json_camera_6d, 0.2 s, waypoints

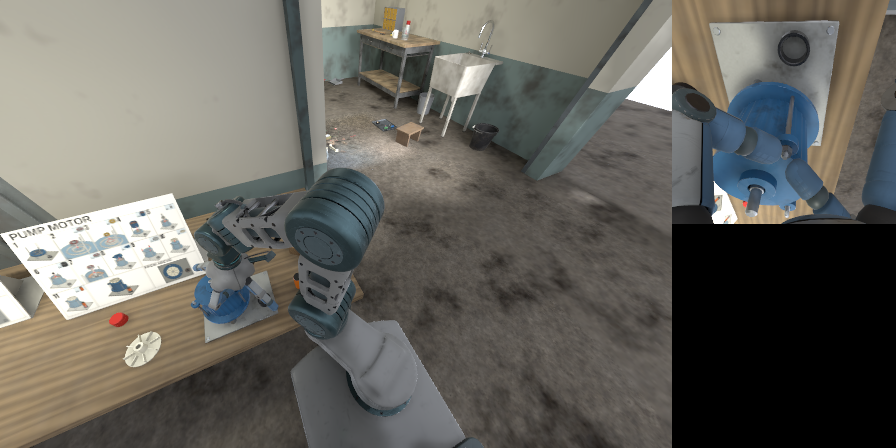R -286 185 637, -22 64 73, -36 65 -67, 12, tips 0 -16 127, 124 0 138, 0 15 128, -124 0 138. Base. Camera 733, 0 -67 -74
{"arm": {"position": [-0.286, 0.185, 0.637], "rotation": [0.906, 0.415, -0.088, -0.362, 0.646, -0.673], "gripper": 0.012, "thumb": [0.000, -0.016, 0.127], "index": [0.124, 0.000, 0.138], "middle": [0.000, 0.015, 0.128], "ring": [-0.124, 0.000, 0.138]}, "base": [0.000, 0.000, 0.000]}

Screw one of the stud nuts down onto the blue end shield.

{"arm": {"position": [-0.286, 0.185, 0.637], "rotation": [0.967, 0.054, 0.248, 0.119, 0.767, -0.631], "gripper": 0.012, "thumb": [0.000, -0.016, 0.127], "index": [0.125, 0.000, 0.138], "middle": [0.000, 0.015, 0.128], "ring": [-0.125, 0.000, 0.138]}, "base": [0.000, 0.000, 0.000]}
